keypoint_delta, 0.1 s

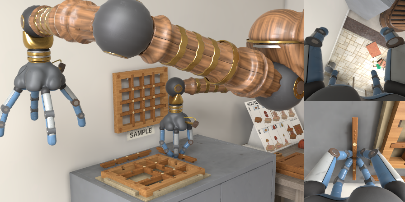R 92 579 1736, 0 100 0, -100 0 2, 20, tips 0 -20 178, 20 1 178, 1 20 178, -20 -1 178. L -304 295 1132, -4 100 6, 90 1 44, 195, tips 0 110 179, 110 0 179, 0 -110 179, -110 0 179. Base. Camera 600, 0 20 98, 100 2 0

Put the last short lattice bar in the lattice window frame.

R501488500484500500515499500t500504497i494499496m499494496r505502497 L500500500500500500500499500 B500500500
